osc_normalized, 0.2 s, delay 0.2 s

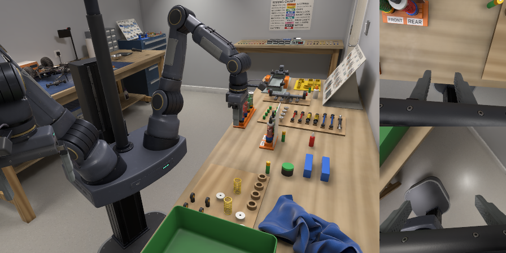R 310 -379 255, 0 1 -100, -39 -92 -1, 110. L 347 316 145, 0 1 -100, 30 -95 -1, 39. Base. Camera 854 -449 589, -64 62 -45, 72 69 -7

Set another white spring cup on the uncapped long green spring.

[0.002, -0.002, -0.001, 0.000, 0.000, 0.000, -1.00, 0.121, -0.271, -0.004, 0.000, 0.000, 0.000, 0.28, 0.000, 0.000, 0.000]
